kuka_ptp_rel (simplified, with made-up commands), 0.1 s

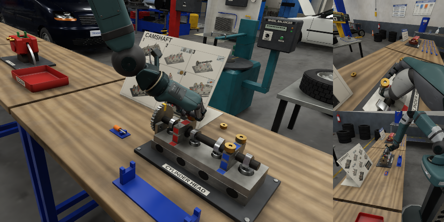R joints 48 48 112 -29 50, 494 -424 977, 58 5 -81, 8 -100 0, 19, tips 15 23 125, 15 71 126, 7 44 73. Torso joints 776. Base. Camera -38 -678 1279, 76 48 -45, 56 -82 7

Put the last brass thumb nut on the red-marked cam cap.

PTP_REL {A1 -0.54, A2 -0.15, A3 -1.48, A4 1.68, A5 0.17}
GRIP(21.6)
